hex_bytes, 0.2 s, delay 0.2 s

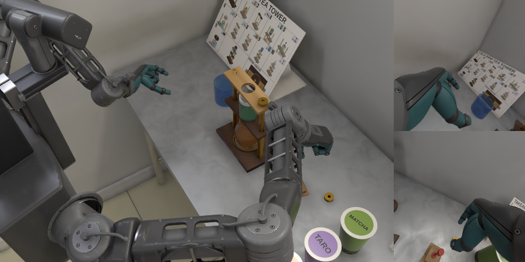R 239 1035 728, -1 100 0, 97 1 24, 26, tips 15 18 124, 15 75 125, 6 43 74, -10 40 66. L -184 1013 1016, 81 58 11, 13 0 -99, 47, tips 15 -4 124, 16 -89 126, 6 -44 74, -10 -40 66. Base. Camera 2010, -6 78 62, 100 8 0

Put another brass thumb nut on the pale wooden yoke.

6EC8CD9B9811801812B5480080080080080080080080080080080080080080080080080080082F800800800800800800800800800800800800800800800
